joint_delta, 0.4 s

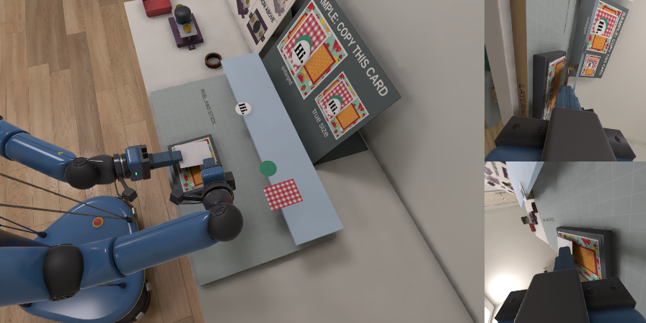R joints 3 26 76 58 -95 11, 607 -50 940, 7 85 -53, -4 -53 -85, 0. L joints -43 -6 104 -64 -48 156, 532 -2 932, 98 0 -22, 22 0 98, 0. Torso joints 672. Base. Camera 561 -385 1630, 17 41 -90, 95 -32 3

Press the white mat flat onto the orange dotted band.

R457502472489550506500 L498500481484506524500 B500500500
